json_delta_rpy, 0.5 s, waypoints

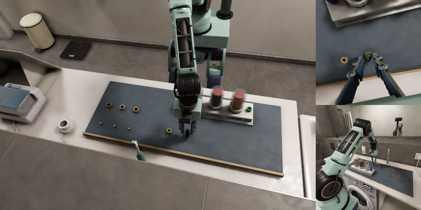R 614 26 69, 0 0 -100, 0 100 0, 25. Base. Camera 1085 81 914, -55 -19 -81, -20 97 -9

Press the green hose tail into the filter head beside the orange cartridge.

{"arm": {"position": {"x": 0.1, "y": -0.1, "z": -2.4}, "grip": 0.01}, "base": {"forward": 0.0, "left": -0.1, "turn_left": 0.0}}
